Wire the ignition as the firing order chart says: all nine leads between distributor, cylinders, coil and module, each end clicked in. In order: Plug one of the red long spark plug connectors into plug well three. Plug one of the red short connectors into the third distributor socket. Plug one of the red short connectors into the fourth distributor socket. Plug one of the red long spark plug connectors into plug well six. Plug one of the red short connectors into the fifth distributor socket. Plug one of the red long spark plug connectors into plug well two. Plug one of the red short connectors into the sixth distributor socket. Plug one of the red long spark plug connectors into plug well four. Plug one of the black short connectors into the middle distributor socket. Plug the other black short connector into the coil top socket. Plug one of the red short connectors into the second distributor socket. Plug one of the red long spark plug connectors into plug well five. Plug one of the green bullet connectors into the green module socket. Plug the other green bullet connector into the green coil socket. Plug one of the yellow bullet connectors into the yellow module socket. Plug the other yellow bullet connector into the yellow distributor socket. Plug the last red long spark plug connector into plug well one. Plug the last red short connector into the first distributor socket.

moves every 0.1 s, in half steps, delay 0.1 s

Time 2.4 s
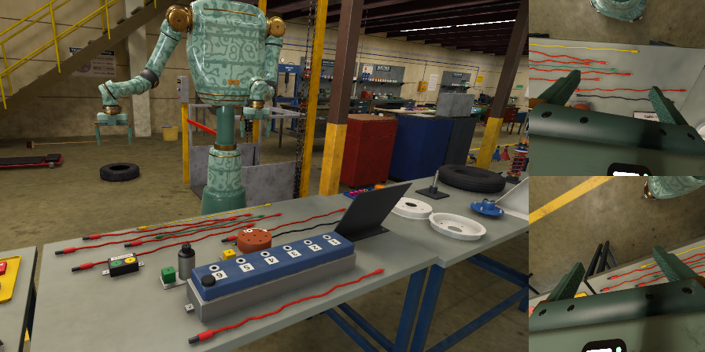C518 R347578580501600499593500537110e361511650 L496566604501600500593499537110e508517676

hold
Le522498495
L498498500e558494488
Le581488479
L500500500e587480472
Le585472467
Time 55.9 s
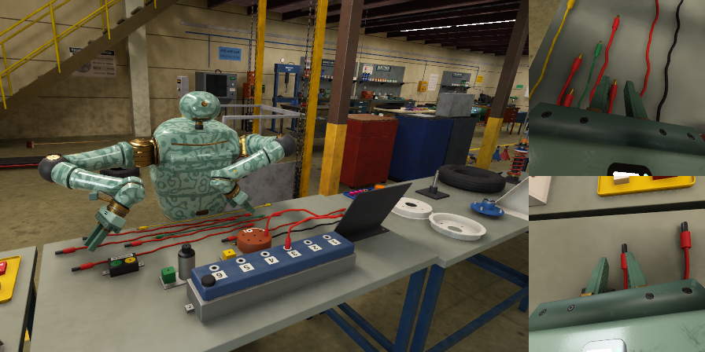C518 R373636466451573452430500571028e329584505 L497636556555573540559500419025e527564561

R488520500 L498520504
R498510502 L498510502500500498500
hold
L500498502500500500500
hold
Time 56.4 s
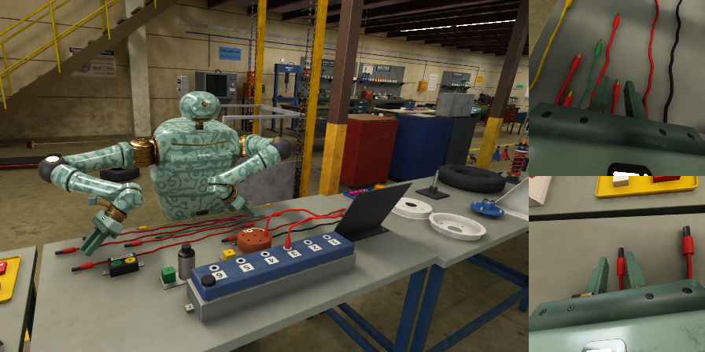C518 R370640466451571449428500570028e327586507 L496640557558571541558499418025e523567558

hold
hold
R500510500500500500505 L500510498
R500524500 L502522494
R502540500 L504536492500498500500
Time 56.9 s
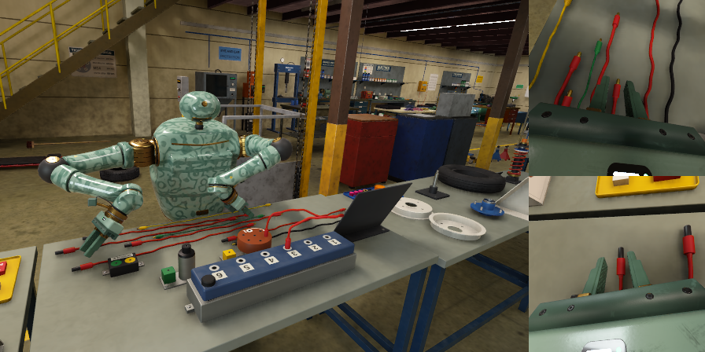C518 R370641466451571449428500570033e328586506 L497642556558571541558500418025e524568558

R502546500 L502542492
R500542502 L500538494e502542496
R500530502 L500530498
R500518500 L500520502
R500510500 L500512500
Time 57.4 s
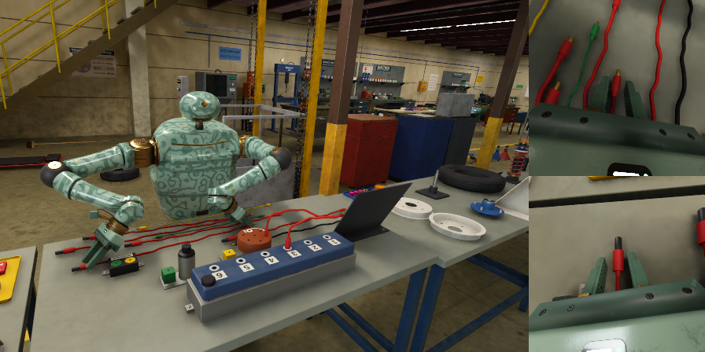C518 R371652466450571449428500570033e330590505 L497651555558571541558500419025e524577557

R500504502
hold
L500500502
hold
R498500500500500500467 L500500502500500502475
hold
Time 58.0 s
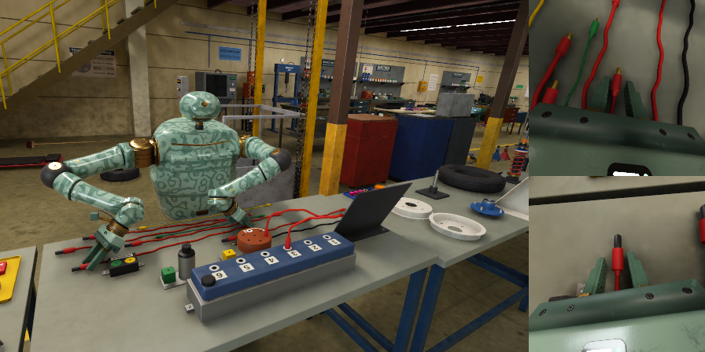C518 R371653466451571449428500570033e330590505 L497652555558571541558500419025e524578557

hold
R500500500
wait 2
R500498500 L500498502
R500490502502500498500 L498490500498500502500
R500478502504500496500 L498478500496498504500
R502462504508504492500 L498462500492496510500
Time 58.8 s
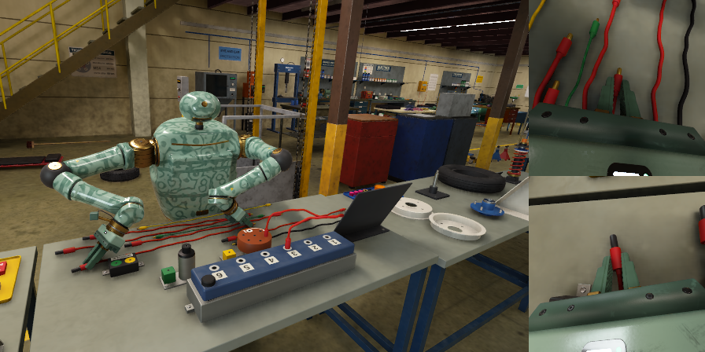C518 R371652466451571450428500570016e330590505 L497651555557572541558500419011e524578557

R504450506513508485500 L496450498489492514500
R504442506517512481500 L494444496485488519500
R504440508521516477500 L492442496483484523500e548468542
R506444510521520475500 L492442496481480523500e550476546
R506446510519520475500 L494444496479480523500
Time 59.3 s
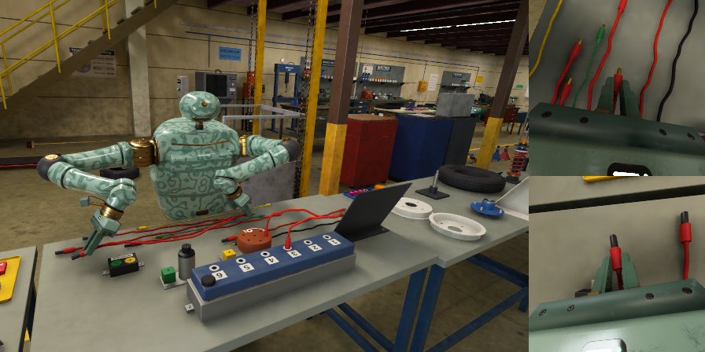C518 R372639468459584464435500576016e325584508 L495638554541584536565500424011e534569565

R506446508519520475500 L492446496479480523500
R506444510517520473500 L492446496477478521500
R508448510517520473500 L492448494477478519500
R514450505515520473500 L492450492477478517500
R526454499513518475500 L493454484479474515500
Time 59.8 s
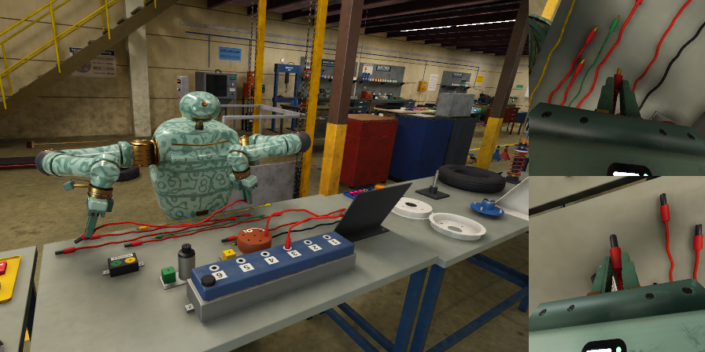C518 R374624470476596486450500587016e323580511 L493623552517596522579500439011e545562578

R538458494511518480500 L497460478481472513500
R550462490509516482500 L501464470482470511500
R558464488507516482500 L503466466482468509500e511498518
R559466486505516482500 L503466466482468509500e507498514
R559466486505514482500 L501468466482468507500
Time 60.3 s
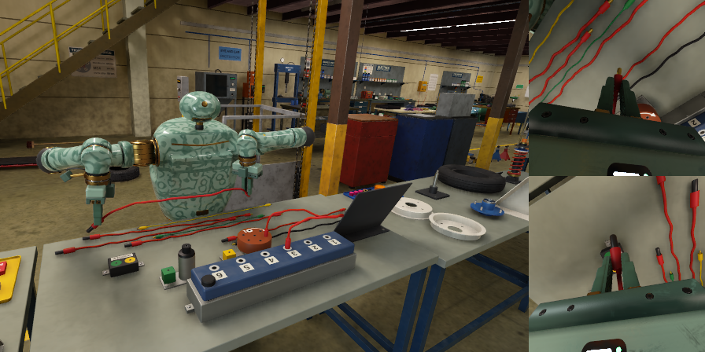C518 R385613468494600499466499594016e328577506 L493612546502600506593500462011e549559586

R559466486503514480500 L501466464480468505500
R559466486503516480500 L503466464480468503500
R559464486503516482500 L503466464482468503500
R559464486503514482500 L501466464480468501500
R559466486503514480500 L501468464480468499500
